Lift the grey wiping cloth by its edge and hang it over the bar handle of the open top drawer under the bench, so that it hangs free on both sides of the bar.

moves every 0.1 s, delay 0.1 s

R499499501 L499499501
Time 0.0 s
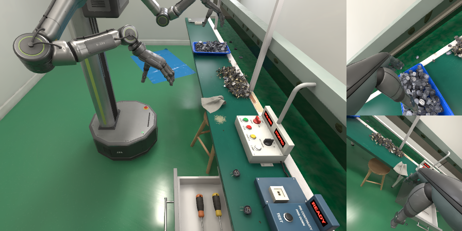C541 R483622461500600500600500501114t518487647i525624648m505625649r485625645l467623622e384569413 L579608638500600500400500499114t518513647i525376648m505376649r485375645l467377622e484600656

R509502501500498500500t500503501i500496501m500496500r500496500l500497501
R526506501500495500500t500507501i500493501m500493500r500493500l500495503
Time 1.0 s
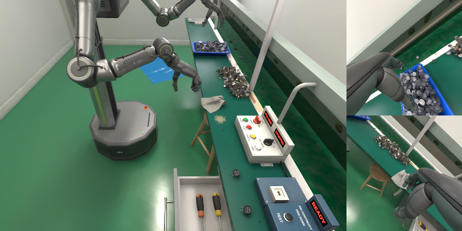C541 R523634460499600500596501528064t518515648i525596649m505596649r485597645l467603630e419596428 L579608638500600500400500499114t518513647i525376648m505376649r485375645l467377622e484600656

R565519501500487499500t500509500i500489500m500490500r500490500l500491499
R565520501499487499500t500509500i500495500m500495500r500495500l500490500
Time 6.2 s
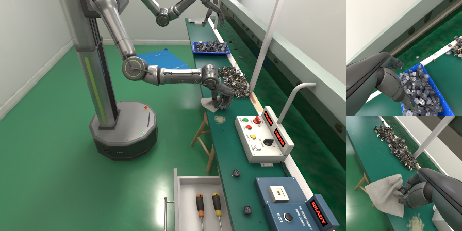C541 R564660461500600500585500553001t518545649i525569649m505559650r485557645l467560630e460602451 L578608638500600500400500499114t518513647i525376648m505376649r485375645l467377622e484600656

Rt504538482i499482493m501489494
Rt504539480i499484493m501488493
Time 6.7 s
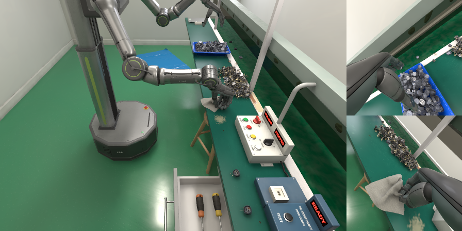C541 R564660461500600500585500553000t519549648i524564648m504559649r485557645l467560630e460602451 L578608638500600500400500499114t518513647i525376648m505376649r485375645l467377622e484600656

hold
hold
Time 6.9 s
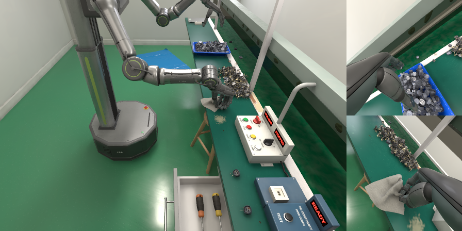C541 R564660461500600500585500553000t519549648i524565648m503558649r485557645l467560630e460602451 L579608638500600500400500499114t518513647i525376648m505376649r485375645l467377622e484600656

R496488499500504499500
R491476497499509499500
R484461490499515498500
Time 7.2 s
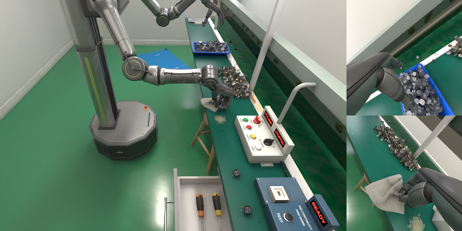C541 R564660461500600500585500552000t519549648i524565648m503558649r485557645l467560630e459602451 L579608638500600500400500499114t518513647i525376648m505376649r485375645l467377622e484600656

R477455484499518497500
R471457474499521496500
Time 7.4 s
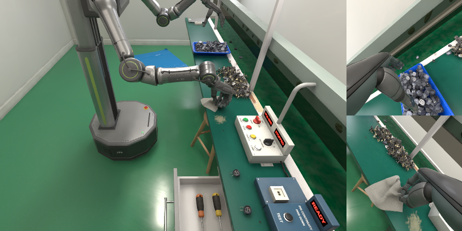C541 R562654460501600499589499546000t519550648i524565648m503558649r485557645l467560630e455603448 L579608638500600500400500499114t518513647i525376648m505376649r485375645l467377622e484600656

R466463467499522496500
R463468460499523497500
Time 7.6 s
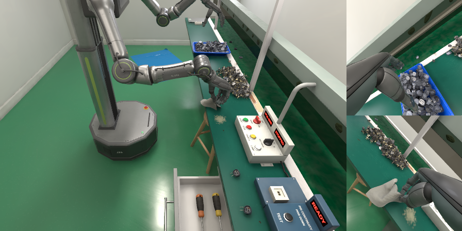C541 R557646456503600498594497535000t519550648i524565648m503558649r485557645l467560630e448602443 L579608638500600500400500499114t518513647i525376648m505376649r485375645l467377622e484600656

R461471456499523497500
R460472453499523497500
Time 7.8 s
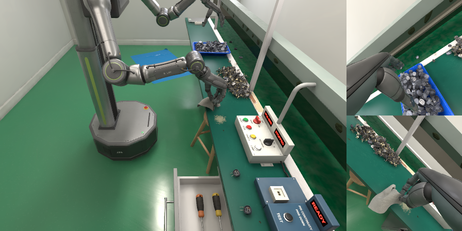C541 R550640448505600497598495519000t519550648i524565648m503558649r485557645l467560630e436597433 L578608638500600500400500499114t518513647i525376648m505376649r485375645l467377622e484600656

R460473454499522497500
R464475458499520497500
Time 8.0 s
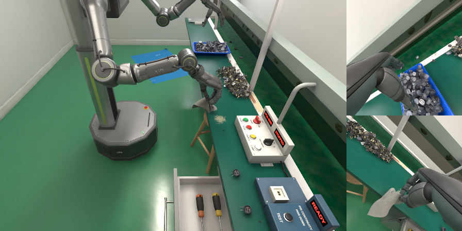C541 R545636442507600496599494509000t519550648i524565648m503558649r485557645l467560630e432595429 L579608638500600500400500499114t518513647i525376648m505376649r485375645l467377622e484600656

R470479466499517497500
R481486479499511498500
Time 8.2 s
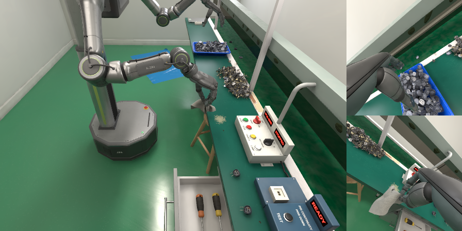C541 R539632434508600495600492497000t519550648i524565648m503558649r485557645l467560630e424589422 L579608638500600500400500499114t518513647i525376648m505376649r485375645l467377622e484600656

R490493490
hold
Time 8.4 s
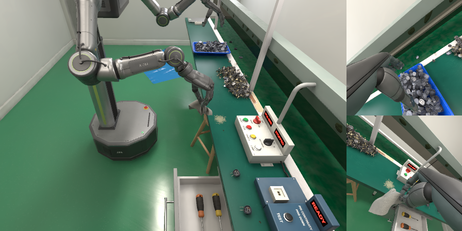C541 R534629429509599494599490489000t519550647i524565648m503558649r485557645l467560630e420584418 L578608638500600500400500499114t518513647i525376648m505376649r485375645l467377622e484600656

hold
hold
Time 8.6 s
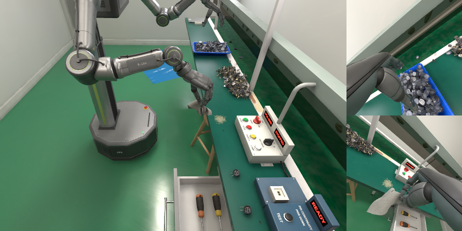C541 R534629428509599493599490487000t519550647i524565648m503558649r485557645l467560630e419584418 L579608638500600500400500499114t518513647i525376648m505376649r485375645l467377622e484600656

hold
R499498501
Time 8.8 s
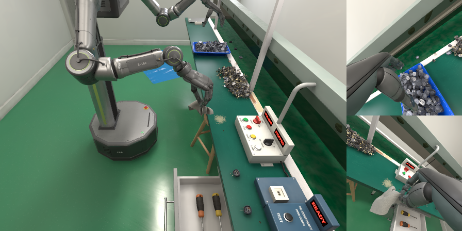C541 R534629428509599493599490487000t519550647i524565648m503558649r485557645l467560630e419584418 L579608638500600500400500499114t518513647i525376648m505376649r485375645l467377622e484600656

hold
R498497502
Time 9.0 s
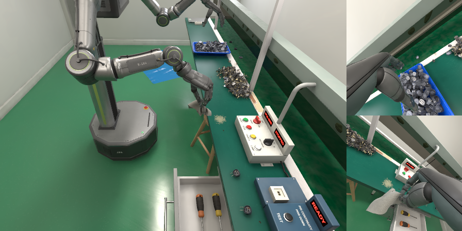C541 R534629428509599493599490487000t519550647i524565648m503558649r485557645l467560630e419584418 L579608638500600500400500499114t518513647i525376648m505376649r485375645l467377622e484600656

hold
R498497501
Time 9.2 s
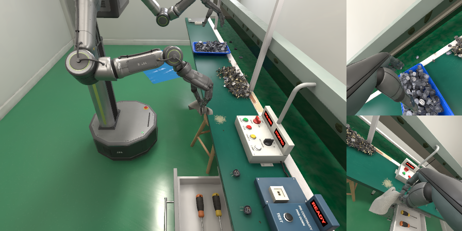C541 R534629428509599493599490487000t519550647i524565648m503558649r485557645l467560630e419584418 L579608638500600500400500499114t518513647i525376648m505376649r485375645l467377622e484600656

hold
hold
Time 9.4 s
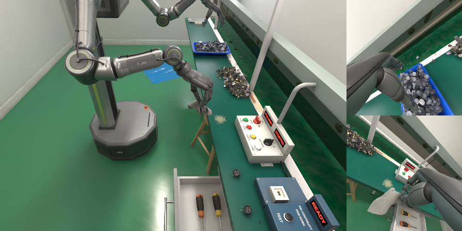C541 R534629429509599493599490487000t519550647i524565648m503558649r485557645l467560630e419583418 L579608638500600500400500499114t518513647i525376648m505376649r485375645l467377622e484600656

hold
hold
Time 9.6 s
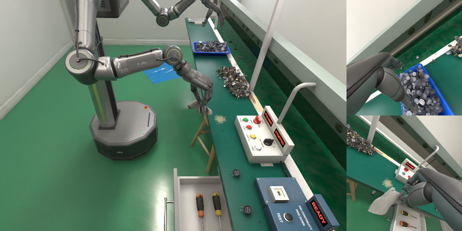C541 R534629428509599493599490487000t519550647i524565648m503558649r485557645l467560630e419583417 L579608638500600500400500499114t518513647i525376648m505376649r485375645l467377622e484600656

hold
hold
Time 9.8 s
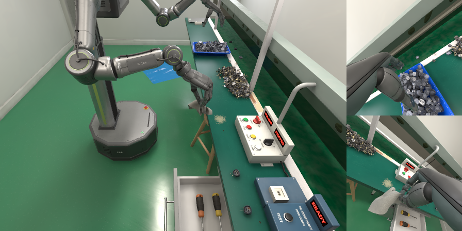C541 R534629428509599493599490487000t519550647i524565648m503558649r485557645l467560630e419583417 L579608638500600500400500499114t518513647i525376648m505376649r485375645l467377622e484600656

hold
hold
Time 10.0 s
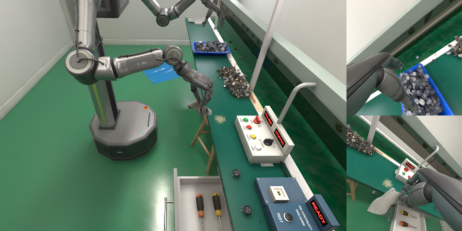C541 R534629428509599493599490487000t519550647i524565648m503558649r485557645l467560630e419583417 L579608638500600500400500499114t518513647i525376648m505376649r485375645l467377622e484600656

hold
hold
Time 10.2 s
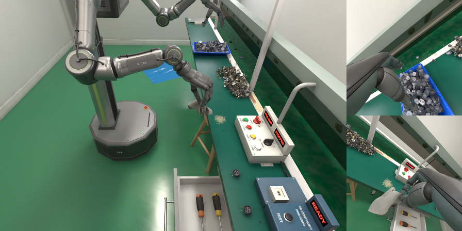C541 R534629428509599493599490487000t519550647i524565648m503558649r485557645l467560630e419583417 L579608638500600500400500499114t518513647i525376648m505376649r485375645l467377622e484600656

hold
hold
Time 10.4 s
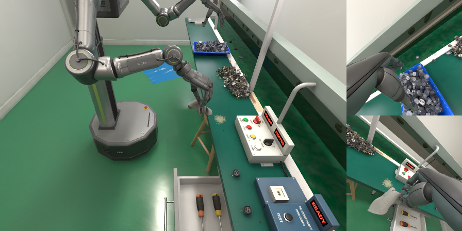C541 R534629428509599493599490487000t519550647i524565648m503558649r485557645l467560630e419583417 L579608638500600500400500499114t518513647i525376648m505376649r485375645l467377622e484600656

R494501493499504499500 L488499502
R488503483498508498500 L477499504
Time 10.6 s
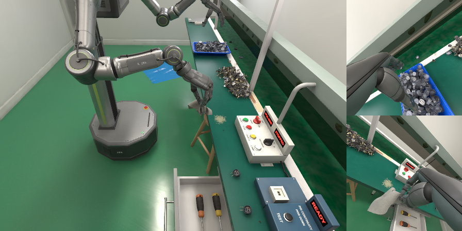C541 R534629428509599493599490487000t519550647i524565648m503558649r485557645l467560630e419583417 L579608638500600500400500499114t518513647i525376648m505375649r485375645l467377622e484600656

R479506469497513497500 L460500507
R473508459496517496500 L449499508
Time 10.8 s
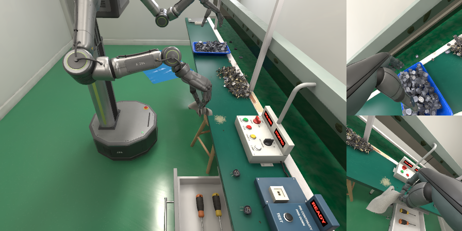C541 R532630425510599491598489482000t519550647i524566648m503558649r485557645l467560630e417583417 L575608639500600500400500499114t518513647i525376648m505375649r485375645l467377622e482602657

R469510452495520496500 L440500509
R468511449494521495500 L436500509
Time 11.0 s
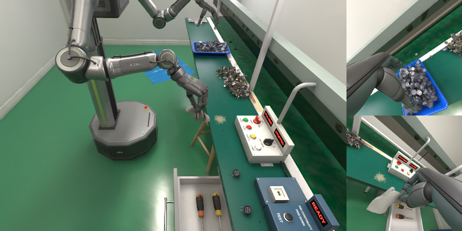C541 R527631418511599488595486473000t519550647i524566648m503558649r485557645l467560630e413580415 L566608640501600500400501499114t518513647i525376648m505375649r485375645l467377622e477605659

R468512448493521495500 L435502510
R468512447493522495500 L434504511
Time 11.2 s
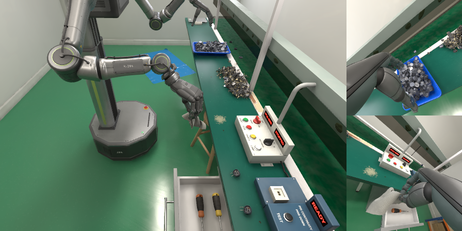C541 R522633409512598484591483462000t519551647i524566648m503558649r485557645l467560630e407578414 L555608641501600500400501499114t518513647i525376648m505375649r485375645l467377622e470609661

R467512447494522495500 L434508512
R467511446494522495500 L435513512
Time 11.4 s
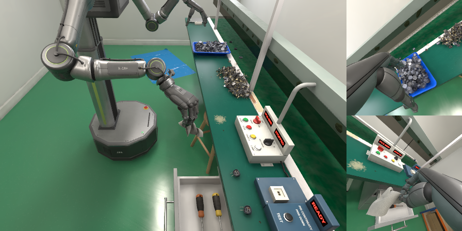C541 R517635399512597479585479451000t519551647i524566648m502558649r485557645l467560630e403577414 L544609643501600500400501499114t518513647i525376648m505375649r485375645l467377622e462612664

R467512446493522495500 L437519513
R467512446493522495500 L440525514
